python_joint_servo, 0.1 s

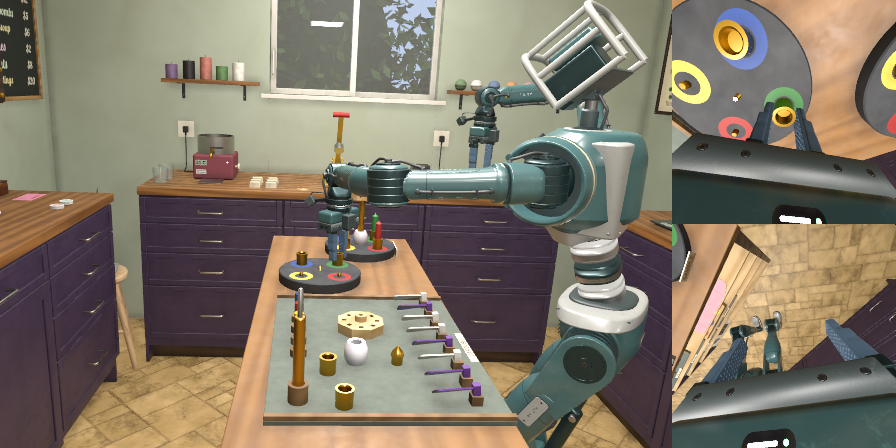R joints -22 128 34 113 -55 83 -141, 383 -291 1139, 0 0 -100, 0 -100 0, 110. L joints 86 38 -92 78 89 -85 35, 545 226 936, -1 -1 -100, -9 -100 1, 29. Torso joints 418. Base. Camera -249 1377 1368, 56 -80 -24, -81 -58 4
right.servo_j([-0.383, 2.233, 0.602, 1.966, -0.962, 1.448, -2.460])
right.gripper.move(0.110)
left.servo_j([1.497, 0.663, -1.611, 1.356, 1.548, -1.475, 0.605])
left.gripper.move(0.029)
torso.move(0.418)
base.move(0.000, 0.000, 0.000)

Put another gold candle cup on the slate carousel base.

left.servo_j([1.494, 0.663, -1.613, 1.356, 1.547, -1.472, 0.605])
left.gripper.move(0.044)
